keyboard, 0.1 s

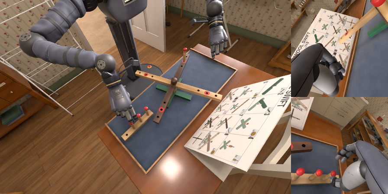R -134 497 232, 5 99 -13, 34 -14 -93, 42, tips 15 19 124, 24 75 125, 6 76 125, -10 40 66, -21 39 59. L 287 518 536, 18 92 -34, 21 30 93, 0, tips 21 -44 80, 18 -48 124, 6 -44 75, -10 -40 67, -22 -39 60. Base. Camera 659, -12 85 52, 99 14 0

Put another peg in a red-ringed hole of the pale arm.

R> a4 f10 s4 i1 e1 j1
